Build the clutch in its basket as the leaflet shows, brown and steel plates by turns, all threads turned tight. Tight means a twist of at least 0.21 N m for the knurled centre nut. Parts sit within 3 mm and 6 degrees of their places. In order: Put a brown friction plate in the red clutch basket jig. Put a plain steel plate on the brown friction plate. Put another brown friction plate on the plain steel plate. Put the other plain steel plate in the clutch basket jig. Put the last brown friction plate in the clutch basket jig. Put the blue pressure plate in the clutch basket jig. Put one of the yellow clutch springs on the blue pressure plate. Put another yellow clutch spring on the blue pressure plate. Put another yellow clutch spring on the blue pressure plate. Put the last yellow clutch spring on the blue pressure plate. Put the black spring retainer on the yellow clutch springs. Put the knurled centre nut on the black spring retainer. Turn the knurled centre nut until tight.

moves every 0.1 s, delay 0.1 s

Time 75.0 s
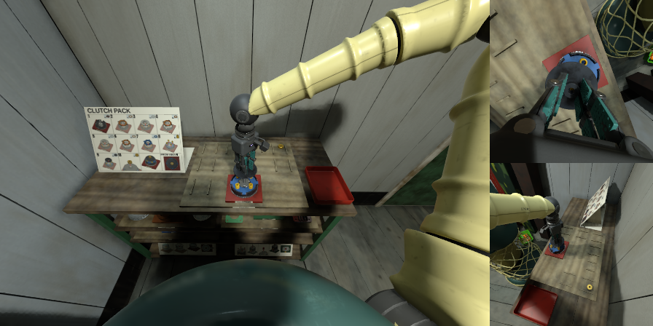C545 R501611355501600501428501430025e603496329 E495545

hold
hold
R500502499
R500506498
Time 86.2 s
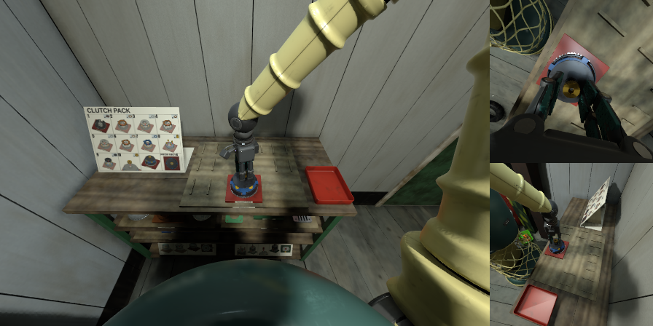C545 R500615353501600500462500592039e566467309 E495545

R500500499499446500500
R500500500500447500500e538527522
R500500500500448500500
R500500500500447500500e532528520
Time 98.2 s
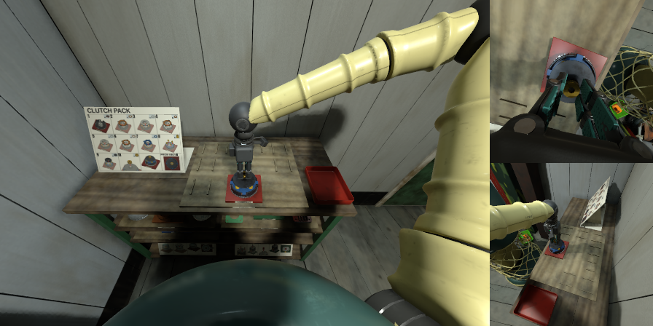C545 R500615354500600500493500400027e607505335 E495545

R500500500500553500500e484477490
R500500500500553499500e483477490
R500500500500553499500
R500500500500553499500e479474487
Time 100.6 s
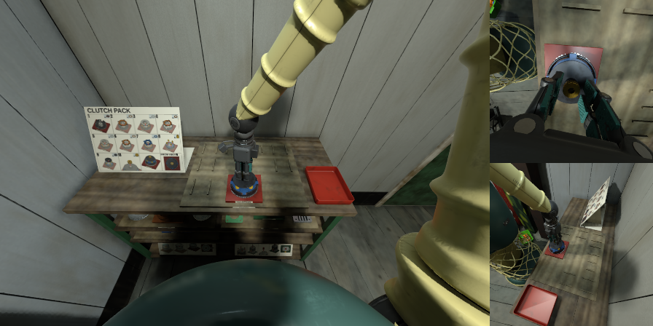C545 R500615354500600500518500598039e555463304 E495545

R500500500500448500500e541518522
R500500500500447500500
R500500500500447500500e541523523
R500500500500447500500
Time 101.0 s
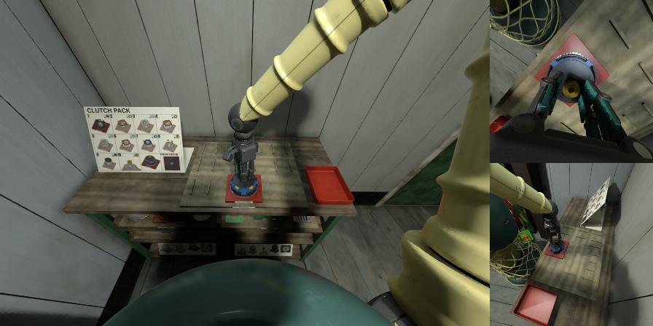C545 R500615354501600500444500583039e571470313 E495545

R500501500499447500500e537527522
R499500499499447500500e535529521
R499500500500447500500e532529519
R500500500500447500500
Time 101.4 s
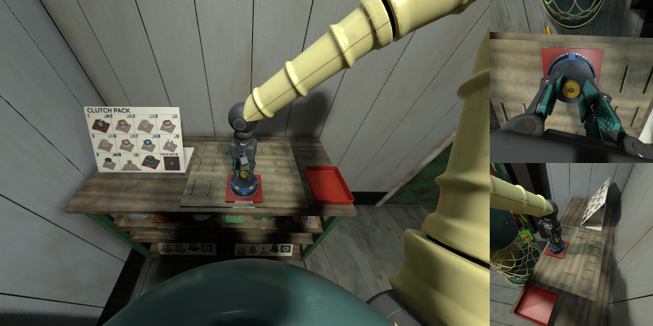C545 R500615353501600500401501517039e587481322 E495545

R500500499500447500500e525527516
R500500499500447500500
R500501500499447500500e521526514
R499500500499447500500
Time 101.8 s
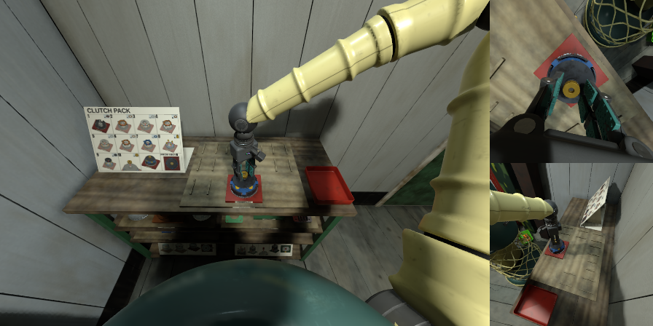C545 R500615353501600501419501441039e598492329 E495545

R500500500500447500500e517525512
R500500500500447500500
R500501500500447500500e513523510
R499501500500447500500
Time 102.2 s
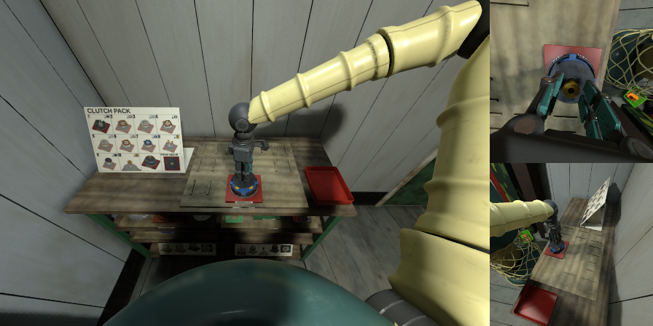C545 R500615354501600500486500401039e605503334 E495545

R499500499500447500500e511522508
R500499499500447500500
R500500500500447500500e510520507
R500500500499446500500
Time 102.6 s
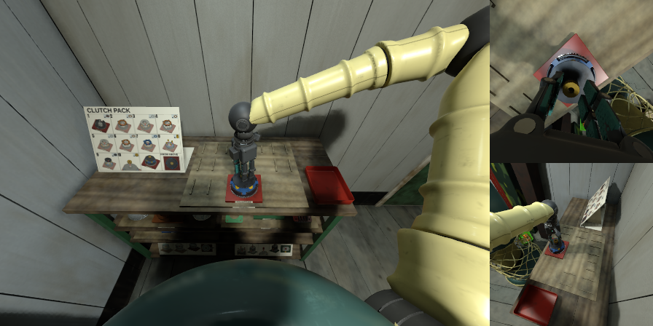C545 R500615353501600501561500421039e610511337 E495545

R500501500499447500500e508517506
R500500500500447500500e507518506
R499500500500447500500
R499500500500447500500e505516505
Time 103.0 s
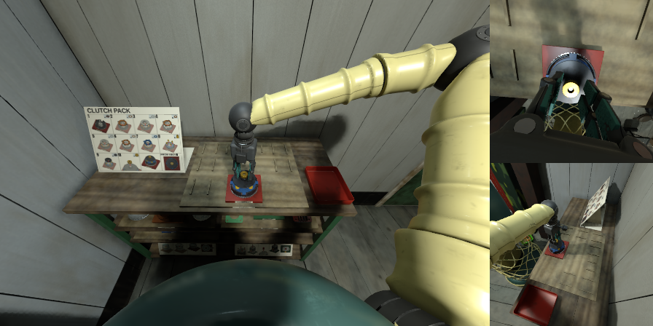C545 R500615353501600500599499488039e613520340 E495545

R500500500500447500500
R500500500500447500500e506517505
R500500499500446500500
R499501500500450500500e504513504
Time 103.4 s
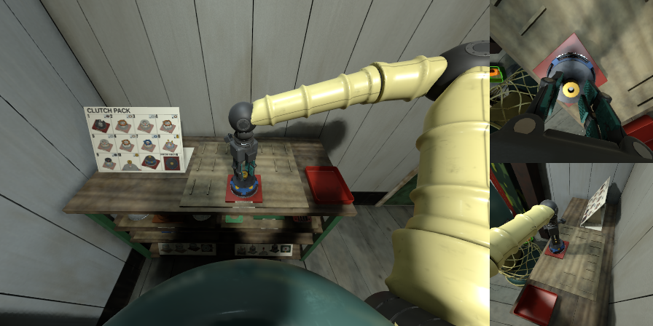C545 R500615354501600500577499563039e616526342 E495545

R499500500500469500500
hold
hold
hold
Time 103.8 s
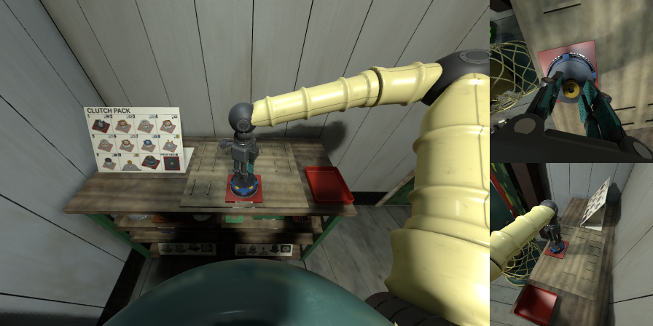C545 R500615354501600501549499587039e616530343 E495545

R500500500500504500480
R500500500500512500500
R500500499500528500500e498494498
R500500500500544500500
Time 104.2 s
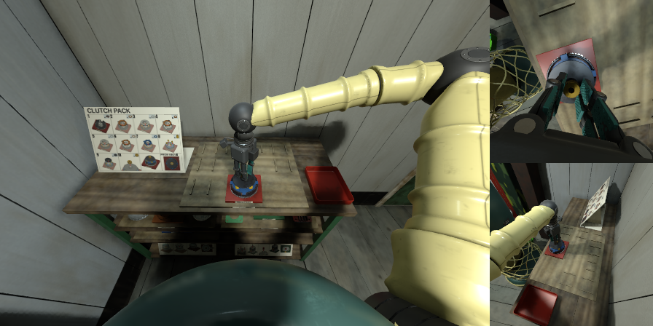C545 R500615354500600500560499580027e616529343 E495545

R500500500500552500500e496487496
R500500500500554500492
R500500500500554500500e495486496
R500500500500554500500
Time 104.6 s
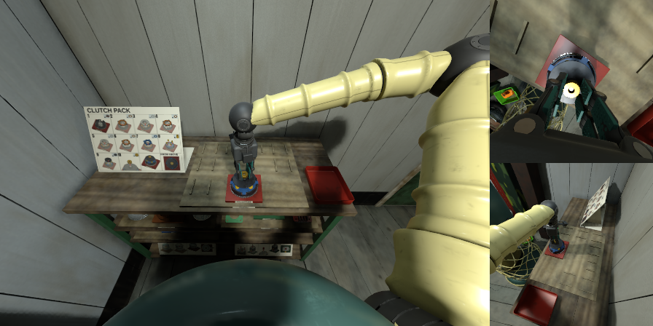C545 R500615354500600500599500516027e615523341 E495545

R500500500500553500500e494484495
R500500500500553499500e493486496
R500500500500553499500
R500500500500553499500e491481494
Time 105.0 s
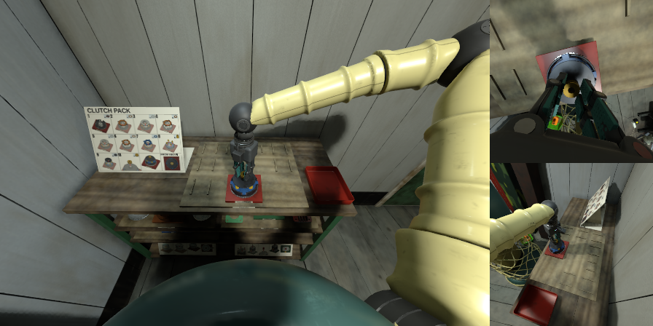C545 R500615354500600500580500440026e613517339 E495545

R500500500500554499500
R500500500500553500500e490480493
R500500500500553499500e490481493
R500500500500553499500
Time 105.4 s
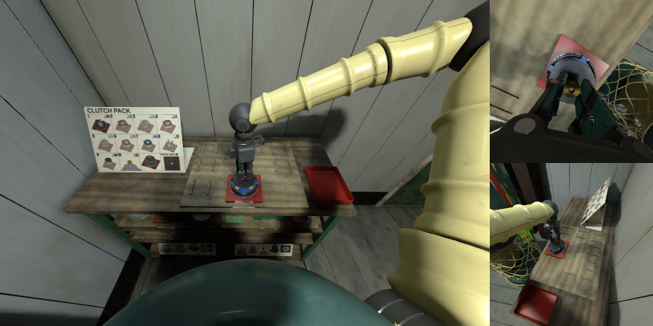C545 R500615354500600500513500401026e609509336 E495545

R500500500500554500500e487478491
R500500499500554500500e487478491
R500500499500553499500e484477490
R500500499500553499500
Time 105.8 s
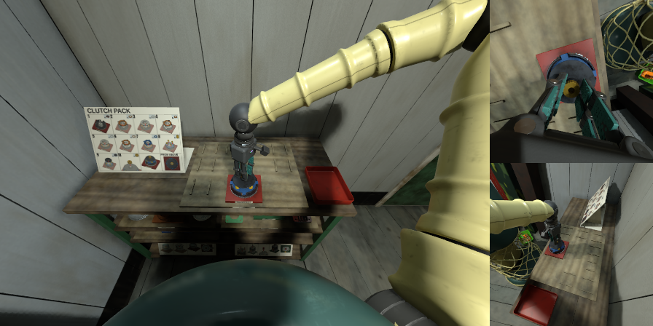C545 R500616354500600500438500422026e603500332 E495545

R500500499500554499500e480475487
R500500499500553499500
R500500499500553499500e476473486
R500500499500553499500
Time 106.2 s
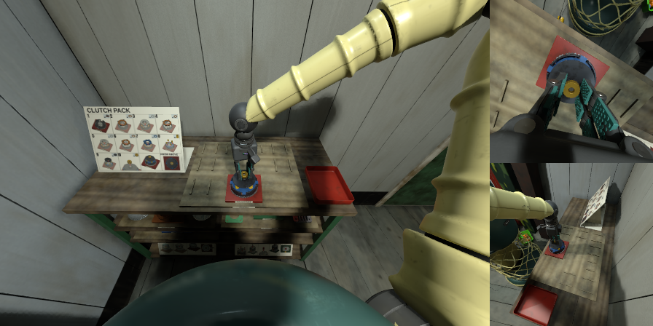C545 R500615354500600500400500490026e595489327 E495545

R500500499500553499500e470472483
R500500499500553499500e467473481
R500500499500553499500e464474480
R499500499500554499500e461474479
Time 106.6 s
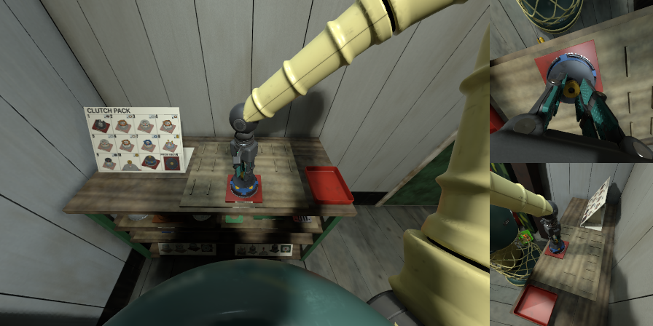C545 R500616354500600500424500565026e583478320 E495545

R499500500500553499500e459476478
R499500500500553499500e457478477
R499500500500553499500e456480477
R500500500501549499500e458483479
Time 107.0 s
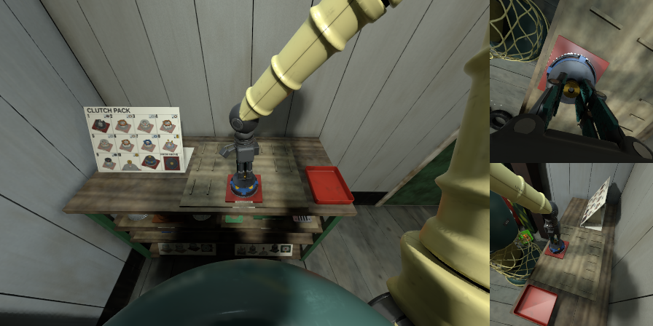C545 R500615354500600500493500600026e567468311 E495545

R500500500501531499500
R500500500501511499500
hold
hold
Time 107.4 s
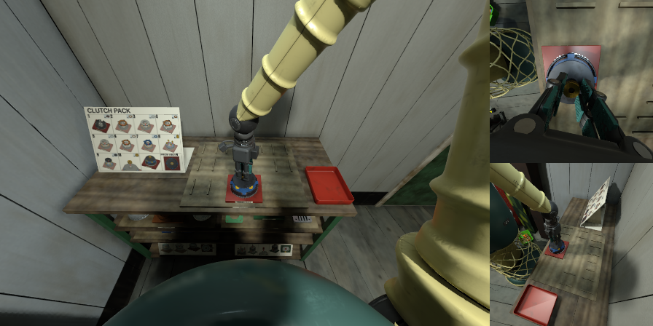C545 R500616353500600500531500595026e556463305 E495545

R500500500500495500512e495499497
R499500500500488500500e495499497
R499499500500472500500
R500499500500456500500e531511516
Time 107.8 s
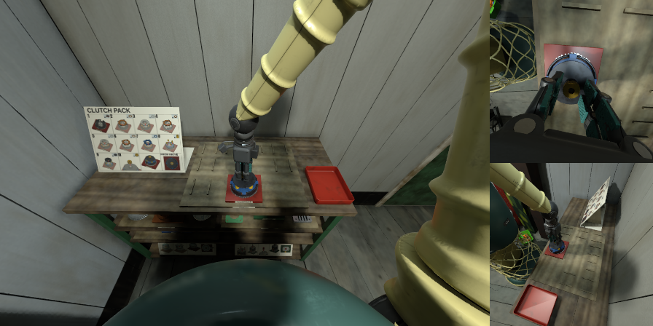C545 R500615354500600500518500598039e555463305 E495545

R501500500500448500500e540516522
R501501500500446500500e542520524
R499500500500447500500e541522523
R499500499500447500500
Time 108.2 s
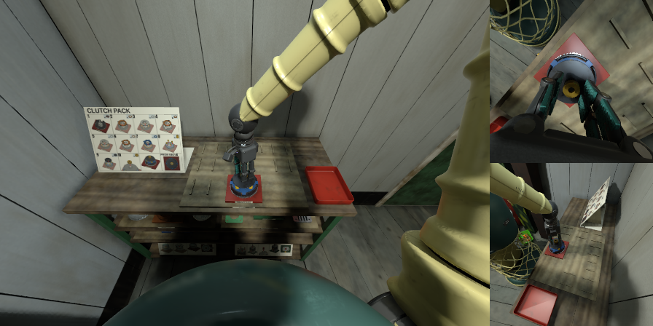C545 R500616354501600500444500583039e570469313 E495545

R500500500500447500500e537526521
R500500500500447500500
R500500500500447500500e533529520
R500500499499447500500
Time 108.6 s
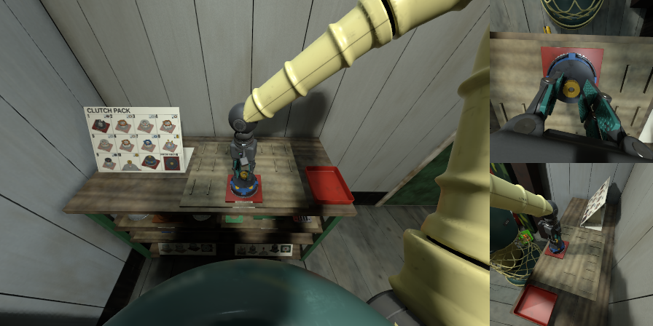C545 R500615354500600501402500518039e585480321 E495545

R500501500499447500500e526528517
R500501500500447500500e523527515
R499500500500447500500
R499500500500447500500e519525512
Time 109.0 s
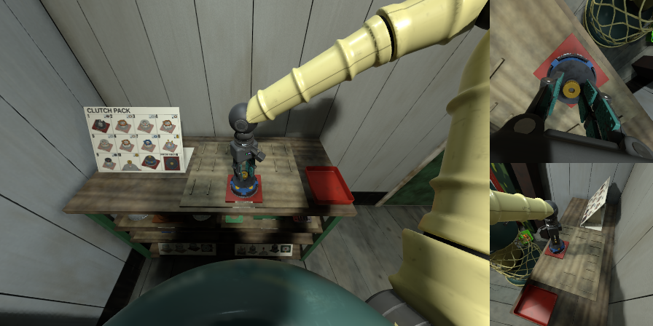C545 R500616353501600500419501442039e597492329 E495545

R499500500500447500500
R500500500500447500500e516524511
R500500499500447500500
R500501499499447500500e513523510
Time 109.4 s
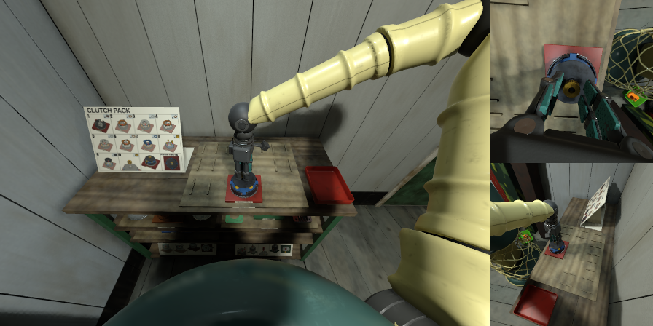C545 R500615354501600500485500401039e605502334 E495545

R500500500500446500500
R500500500500447500500e511522508
R500500499500447500500
R499500500500447500500e508519507
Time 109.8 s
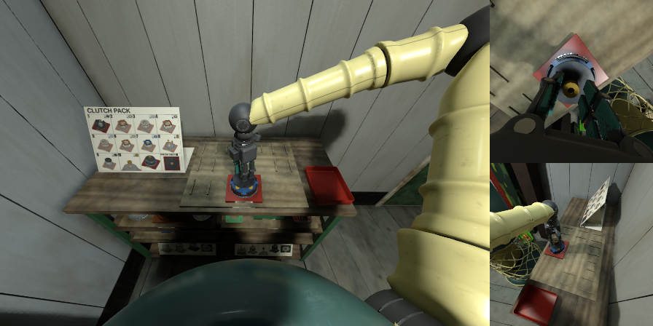C545 R500615353501600500561500420039e610511337 E495545

R499500500500446500500
R500501500499446500500e507518506
R500500500499447500500
R500500500500447500500e506517505
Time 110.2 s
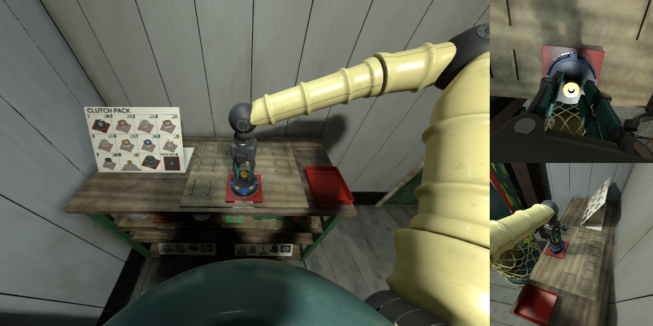C545 R500616354501600500599499489039e613519340 E495545

R499499499500447500500
R500500499500447500500e505516505
R500500500500447500500
R500501500500450500500e504514504
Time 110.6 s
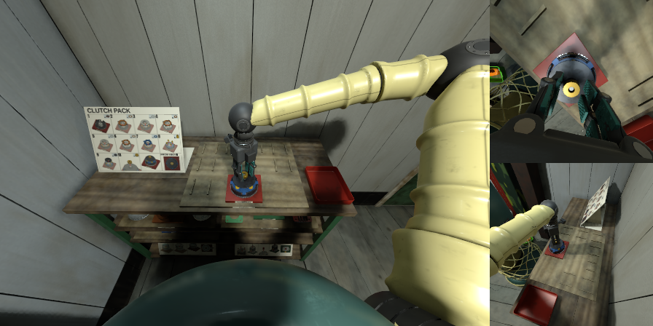C545 R501615353501600500578499563039e615526342 E495545

R499500500500469500500
R499500500500489500500
hold
R500500499500500500500
